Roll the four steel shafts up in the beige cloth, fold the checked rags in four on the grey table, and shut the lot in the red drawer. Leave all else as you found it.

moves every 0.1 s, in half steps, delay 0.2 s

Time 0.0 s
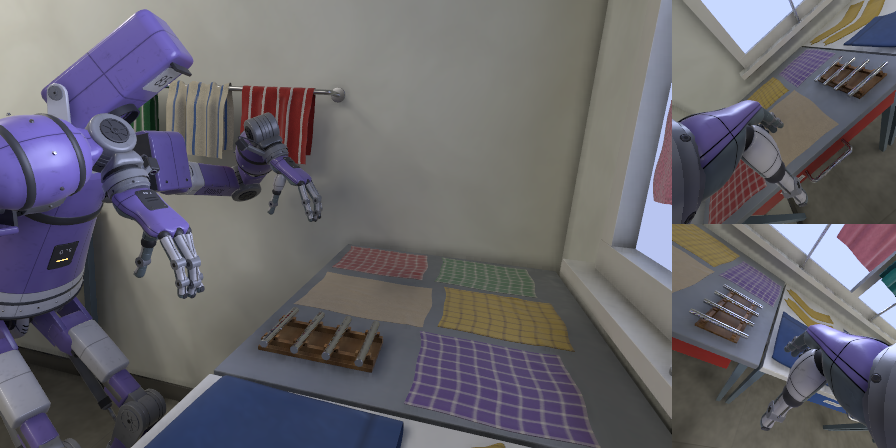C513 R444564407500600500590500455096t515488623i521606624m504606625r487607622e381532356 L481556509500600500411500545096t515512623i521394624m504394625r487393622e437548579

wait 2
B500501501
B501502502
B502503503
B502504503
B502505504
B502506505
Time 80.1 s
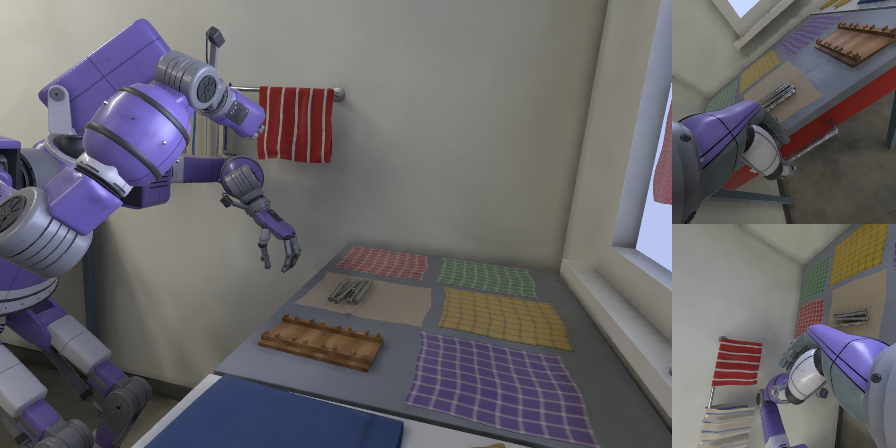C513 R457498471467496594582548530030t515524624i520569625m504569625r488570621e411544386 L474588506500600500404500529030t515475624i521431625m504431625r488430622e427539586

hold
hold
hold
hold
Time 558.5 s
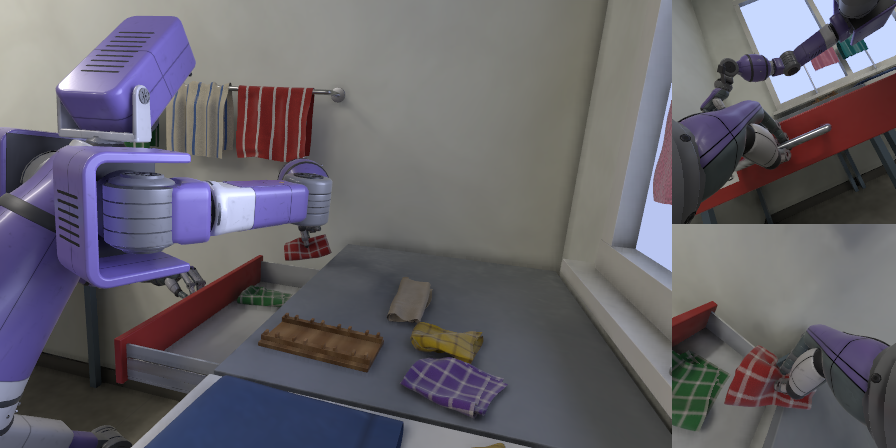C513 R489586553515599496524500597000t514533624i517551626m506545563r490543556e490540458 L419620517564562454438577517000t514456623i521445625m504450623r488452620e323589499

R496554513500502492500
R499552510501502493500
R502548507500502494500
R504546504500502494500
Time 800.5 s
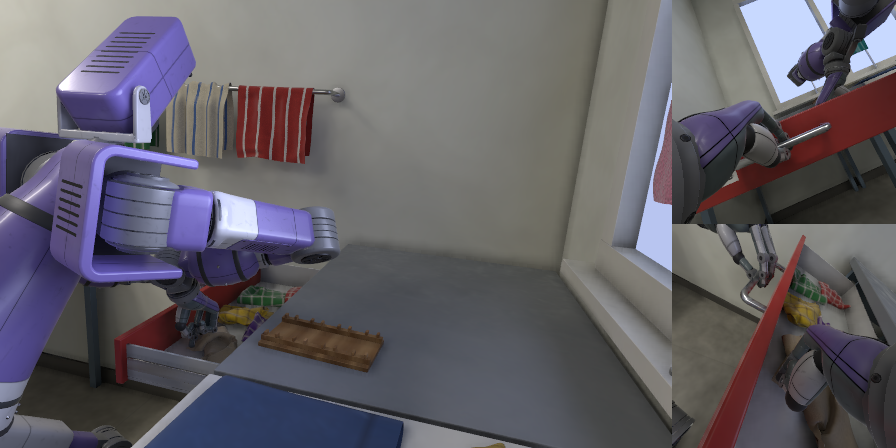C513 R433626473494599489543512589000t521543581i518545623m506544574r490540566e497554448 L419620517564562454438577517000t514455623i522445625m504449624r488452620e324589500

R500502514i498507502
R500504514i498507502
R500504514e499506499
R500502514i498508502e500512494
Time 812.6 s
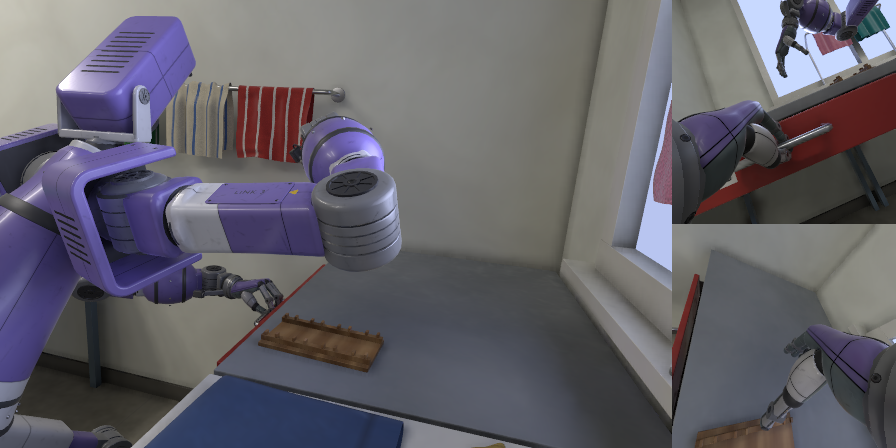C513 R515559455493600494577509563096t515488623i521602625m504606625r487607622e513529370 L475620501563562453438577517000t514456623i521449624m504451624r488452620e364603503

L523492494
L521494495
L518494495
L517492497
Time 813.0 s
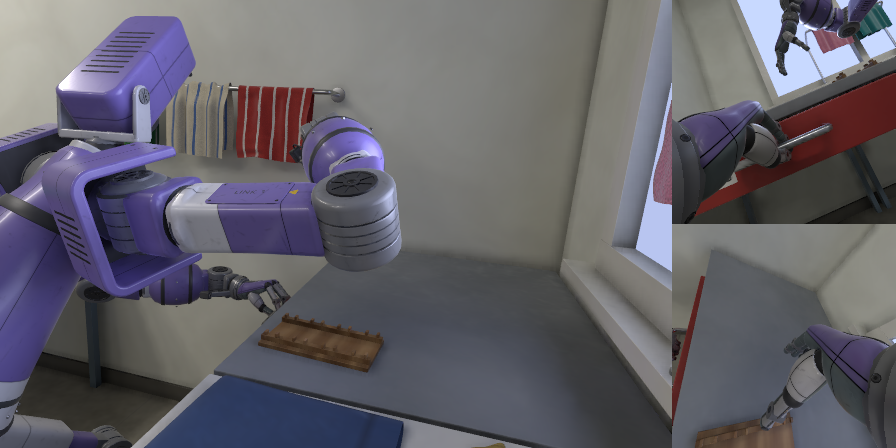C513 R515559455493600494577509563096t515488623i521602625m504606625r487607622e513529370 L479620500564562453438577517000t514457624i521449624m504451624r488452620e367603502

L514492497
L514494497
L513494498
L511492497
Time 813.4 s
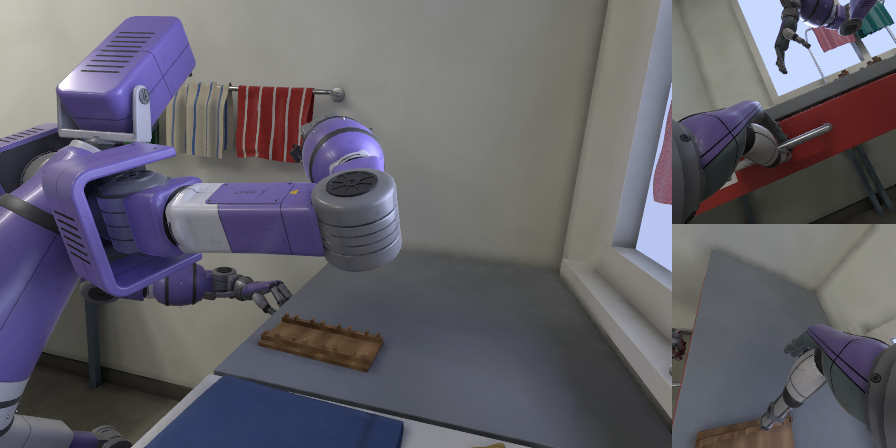C513 R515559455493600494577509563096t515488623i521602625m504606625r487607622e513529370 L481620499564562454438577517000t514457624i521449624m504451624r488452620e370603502

hold
L507492498
hold
hold
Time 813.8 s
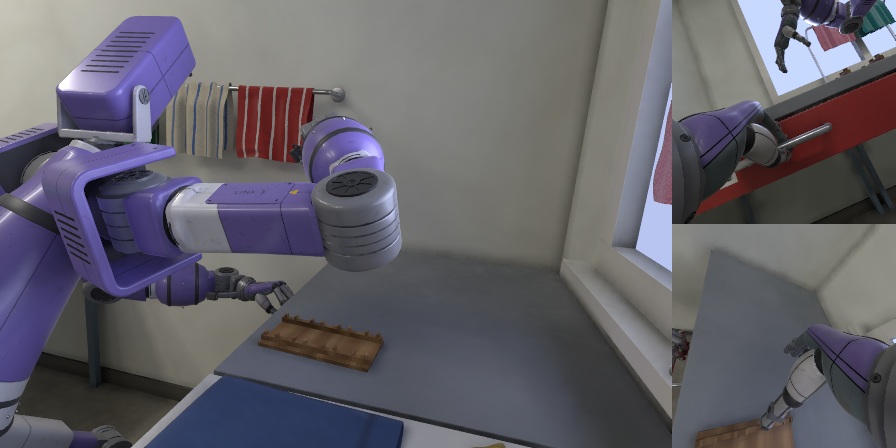C513 R515559455493600494577509563096t515488623i521602625m504606625r487607622e513529370 L483620499564562454438577517000t514457624i521449624m504451624r488452620e371603502

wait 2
Lt503482492
L506494500
L507494498
L510494498
L510494498
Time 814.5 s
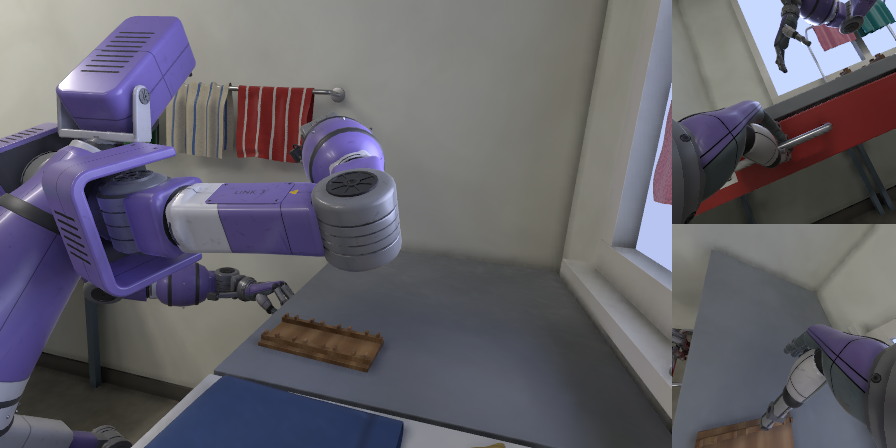C513 R515559455493600494577509563096t515488623i521602625m504606625r487607622e513529370 L483620498564562454438577517000t514456623i521448624m504451624r488452620e371603502

L510494498
L510494498
hold
L507494498
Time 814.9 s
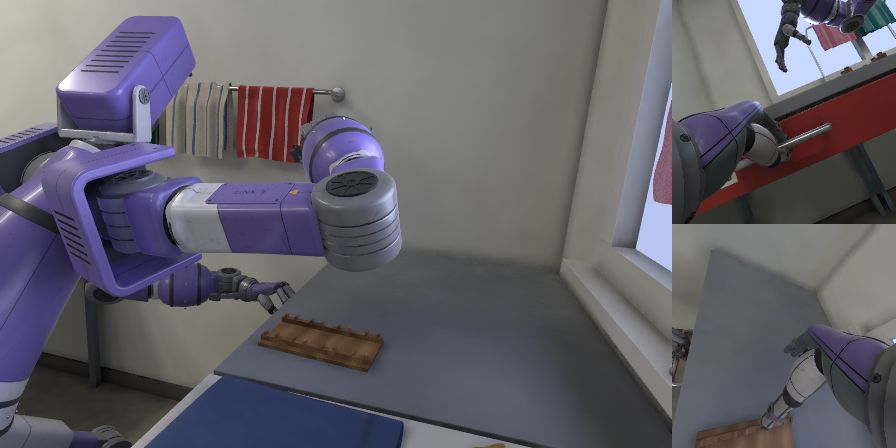C513 R515559455493600494577509563096t515488623i521602625m504606625r487607622e513529370 L485620498564562454438577517000t514456623i521448624m504451624r488452620e373603502

hold
L506494500
L506494500
hold
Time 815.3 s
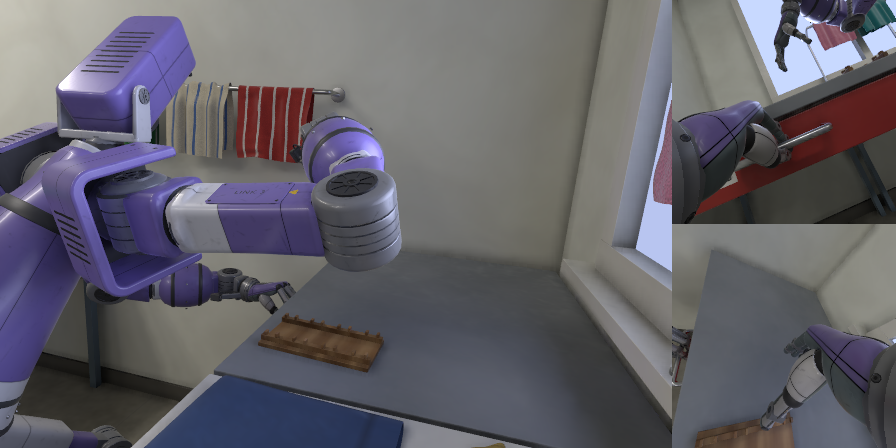C513 R515559455493600494577509563096t515488623i521602625m504606625r487607622e513529370 L485620498564562454438577517000t514456623i521448624m504451624r488452620e373603502

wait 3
Lt501491497i499504499m500501500
Lt500499500i500501500m500501500
Lt500501500i500499500m500499500r500499500
Lt500501500i500498500m500498500r500498500
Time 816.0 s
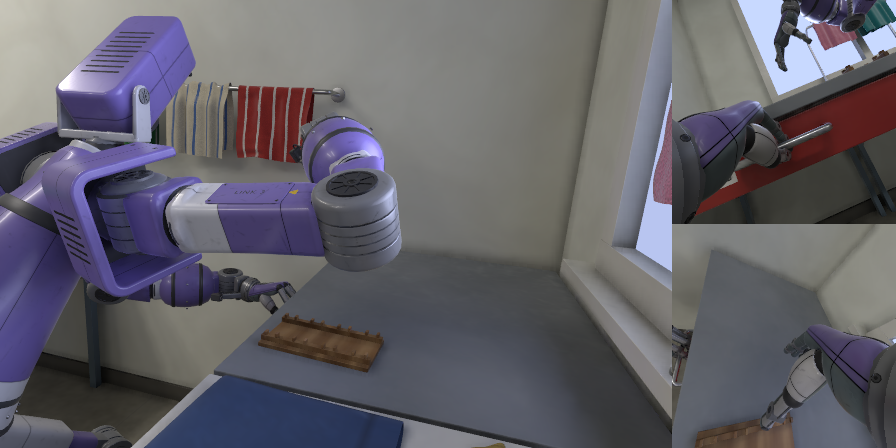C513 R515559455493600494577509563096t515488623i521602625m504606625r487607622e513529370 L486620498564562454438577517000t514458624i521448625m504451624r488452620e373603502

Lt500500499i500497500m500497500r500497500
Lt500500499i500497500m500496500r500496500
Lt500507499i500491500m500490500r500492500
Lt500515499i500486500m500488500r500488501
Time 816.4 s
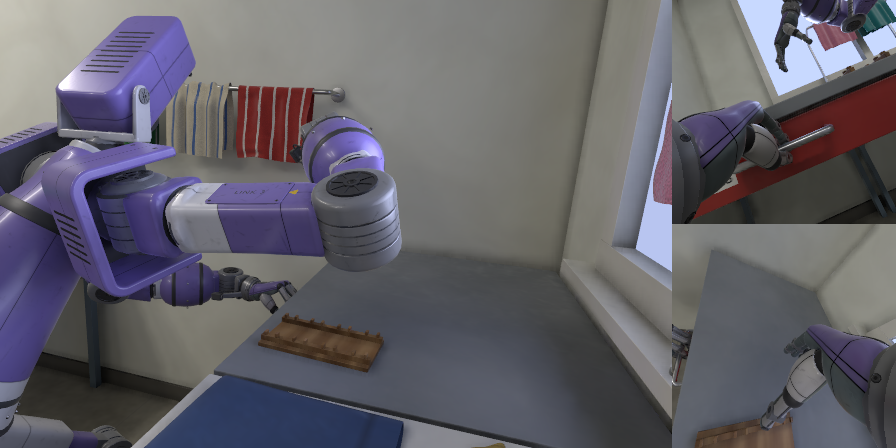C513 R515559455493600494577509563096t515488623i521602625m504606625r487607622e513529370 L486619498564562454439577518000t514462624i521445625m504448624r488449620e374603502

Lt501518499i500487500m500487501r499484501
Lt501510501i500492501m500489502r499487501
Lm500488502
Lt500499501m501488502
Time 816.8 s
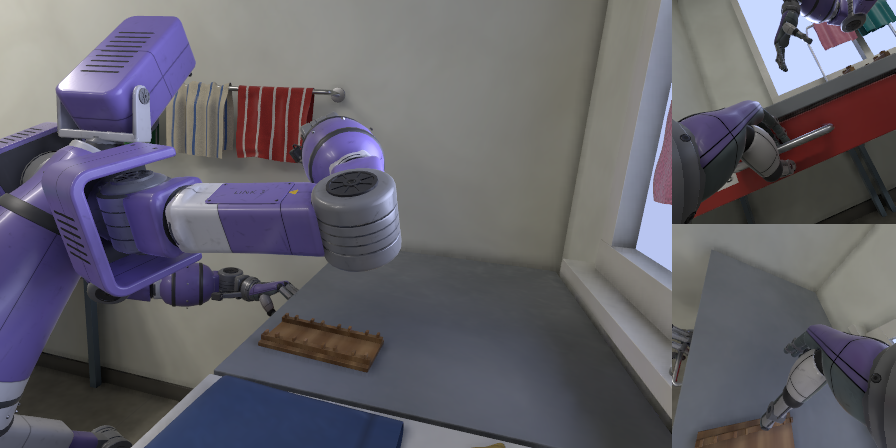C513 R515559455493600494577509563096t515488623i521602625m504606625r487607622e513529370 L486620498564562454438577517029t515478623i521431625m504437624r488432621e373603502

Lm501488501
Lm500489501
hold
Lm500491501
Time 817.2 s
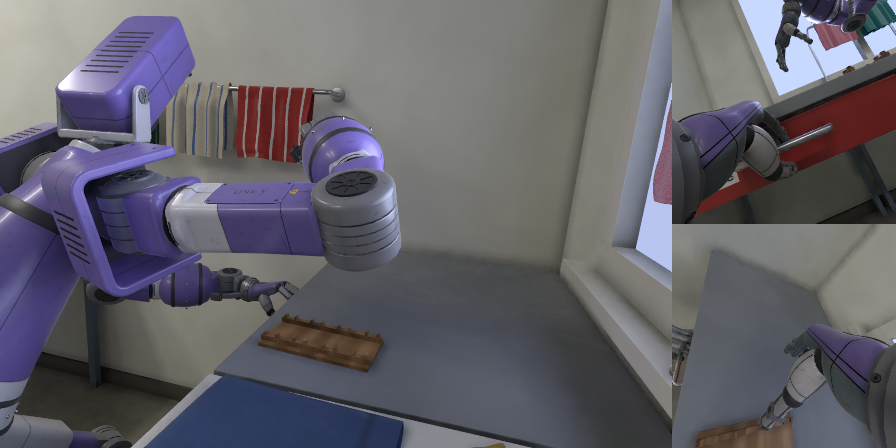C513 R515559455493600494577509563096t515488623i521602625m504606625r487607622e513529370 L485620498564561454438577517032t515477624i521430626m505431625r487429621e373603502

L506494497
hold
hold
Lm499491501
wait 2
L504492499
L501490501
L497486503
L493482507
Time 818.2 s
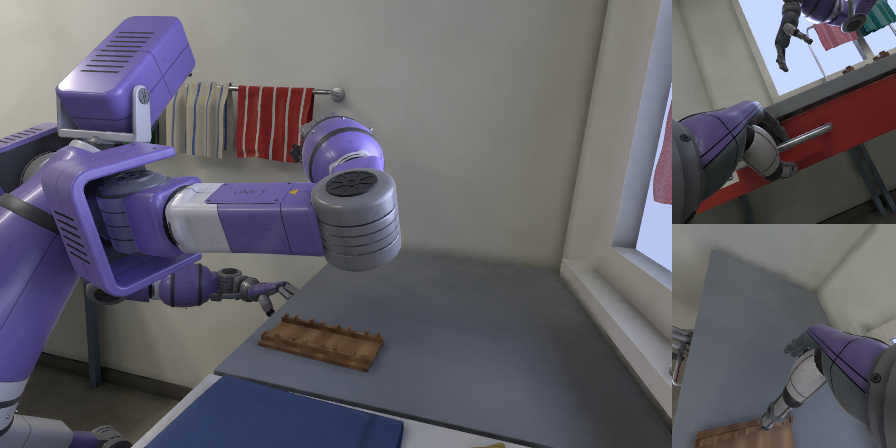C513 R515559455493600494577509563096t515488623i521602625m504606625r487607622e513529370 L485620498564561454439577517032t515477624i521430626m504429625r487429621e373603502

L487480510
L482478513m499494501
L476476516e473488522
L469474517m500499501e468486522
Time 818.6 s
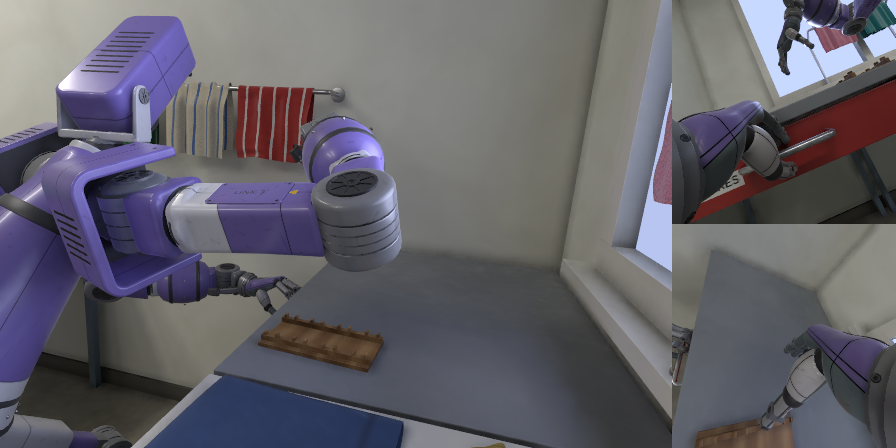C513 R515559455493600494577509563096t515488623i521602625m504606625r487607622e513529370 L482616500564561454438577517035t515477624i521430626m504424626r487429621e370602504

R500498500 L464476518m501505500
L462480516m501507499
L475488512
Lm500503499
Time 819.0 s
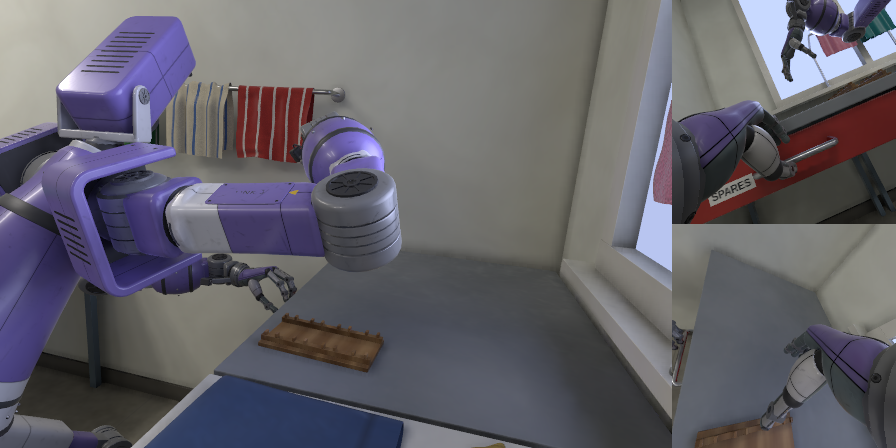C513 R515559455493600494577509563096t515488623i521602625m504606625r487607622e513529370 L475611504564562454438577518034t515477624i521430626m504426626r487429621e363599507

hold
hold
L483492506t500505500i500494500m500495500r500494500
L465484513t500511500i500488500m500489500r500489500
L456480516t500516500i500484500m500485500r500484500
